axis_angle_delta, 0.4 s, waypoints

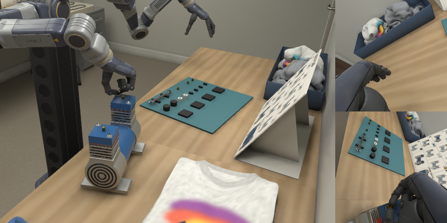R 385 -299 976, -1 0 -100, 50 87 -1, 0, tips 18 34 107, 19 55 109, 6 44 70, -10 40 63, -22 40 57. L 374 447 975, 0 0 -100, -97 -26 0, 96, tips 15 12 123, 21 -106 124, 4 -106 125, -13 -107 122, -28 -104 102. Base. Camera 857 -1070 1425, -33 81 -49, 91 40 5

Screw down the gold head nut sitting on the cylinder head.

right position: -0.1 0.0 0.0; rotation: -0.78 -0.62 -0.12 0.1; gripper: 0.5; thumb: -0.1 -0.3 -0.1; index: 0.2 0.5 -0.1; middle: 0.0 0.0 -0.1; ring: 0.0 0.0 0.0; little: 0.0 0.0 0.0
left position: 0.0 0.1 0.0; rotation: 0.02 -0.17 -0.99 0.5
base: 0.0 0.0 0.0
